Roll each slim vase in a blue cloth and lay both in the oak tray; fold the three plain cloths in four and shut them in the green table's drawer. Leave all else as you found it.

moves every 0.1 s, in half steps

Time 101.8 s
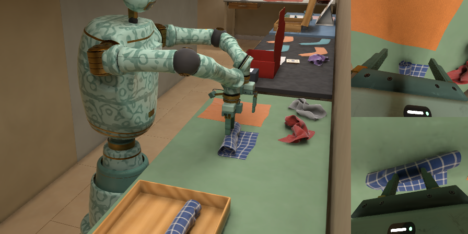C521 R552661621500600500536500593059e505577574 L569656666500600500594500465110e549587733

R523500491
R524502490
R521502490
R523500491
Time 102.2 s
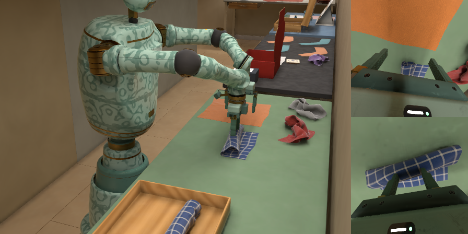C521 R557661619500600500536500593059e506579576 L569656666500600500594500465110e549587733

R524500490
R524500490
R520502491
R513502496
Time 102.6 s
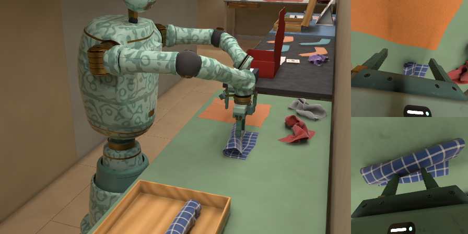C521 R563661617500600500536500593059e507580578 L569656666500600500594500465110e549587733

hold
hold
hold
R499488501
